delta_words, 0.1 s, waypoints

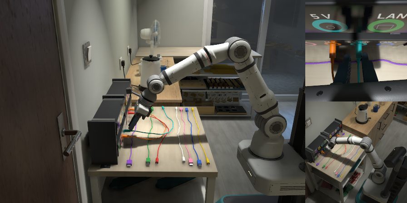R -101 547 1115, -49 87 -3, -7 0 100, 18. Base. Camera 624, 0 36 93, 100 1 0

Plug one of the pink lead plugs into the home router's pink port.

R right 42 up 3 near 23 ccw 13 close 4 B500500500
